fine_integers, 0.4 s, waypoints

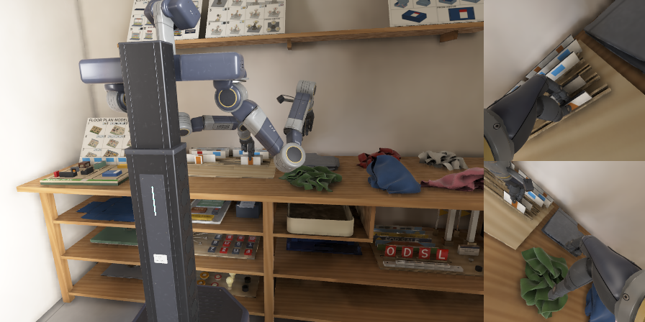R 352 -463 223, 0 0 -100, 100 0 0, 96, tips 15 -12 123, 21 106 124, 4 106 125, -13 107 122, -28 104 102. L 586 -197 58, 0 0 -100, -100 4 0, 1, tips 15 -38 124, 24 -54 126, 6 -54 125, -10 -40 59, -21 -39 54. Base. Camera -1003 -441 477, 95 17 -26, 17 -98 -3
35164,-46266,22270,-22193,-22197,11,9600,1496,-1205,12306,2111,10566,12424,396,10633,12532,-1254,10669,12162,-2814,10436,10223,58644,-19739,5842,21808,-22590,81,75,1515,-3812,12431,2364,-5394,12575,616,-5379,12518,-989,-4025,5939,-2108,-3941,5350,0,0,0

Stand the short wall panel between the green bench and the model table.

35155,-46210,22297,-22197,-22196,15,9600,1492,-1201,12307,2112,10562,12425,393,10631,12533,-1256,10666,12164,-2815,10434,10224,58502,-19667,5843,21873,-22487,40,0,1714,-5767,11613,2114,-4371,12165,562,-4511,12114,-995,-4084,5765,-2102,-4030,5192,-6,36,5
